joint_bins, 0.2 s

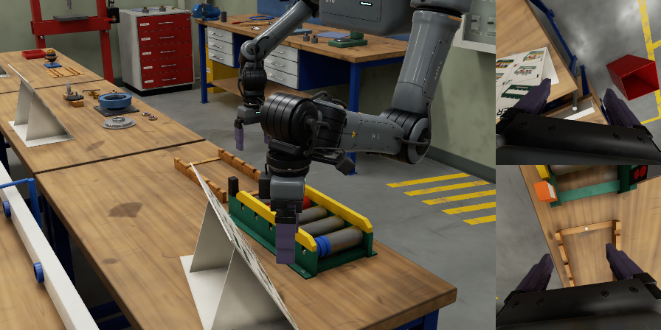R joints -62 45 20 117 -52 -39 157, 105 -442 174, 1 -1 -100, 100 7 0, 94. L joints 15 4 19 98 -2 -114 -52, 481 392 324, 0 0 -100, 57 82 0, 94. Torso joints 773. Base. Camera 924 1123 789, -42 -83 -36, -89 46 -1

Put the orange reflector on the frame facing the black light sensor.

done
